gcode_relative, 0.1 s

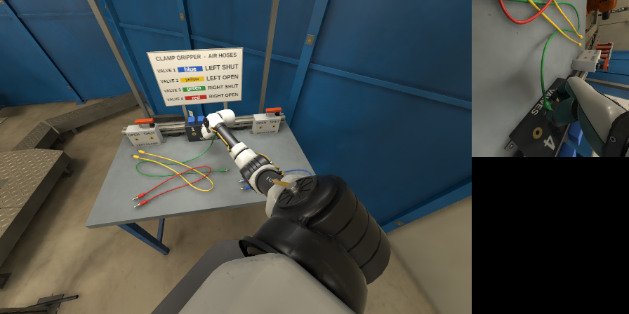R 601 -493 68, 40 -53 -75, 56 79 -26, 3, tips 17 35 124, 16 60 125, 6 45 63, -10 43 56, -22 42 51. Base. Head -48 49. Camera 43 -62 688, 44 -49 -76, -74 -67 0

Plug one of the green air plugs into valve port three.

G91 G1 X-3.8 Y2.0 Z-0.2 A0.0 B0.0 C0.0 S0.0
